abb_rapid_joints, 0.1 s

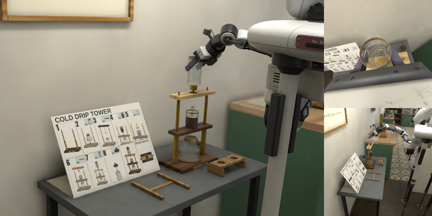R joints 72 106 -62 119 -94 69 44, 761 -20 426, 73 16 -67, 22 -98 0, 56. Torso joints 631. Base. Camera -624 1026 679, 81 -53 -24, -53 -84 5
MoveAbsJ [72.5,105.9,-62.3,118.9,-93.9,68.6,43.7], vmax, fine, tool0;
g_MoveTo 56.4;
Set_torso [631.1];
Set_base [0.0,0.0,0.0];

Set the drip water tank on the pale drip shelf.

MoveAbsJ [72.8,105.0,-63.6,120.3,-95.4,67.8,44.5], vmax, fine, tool0;
g_MoveTo 46.4;
Set_base [-0.1,0.1,0.0];
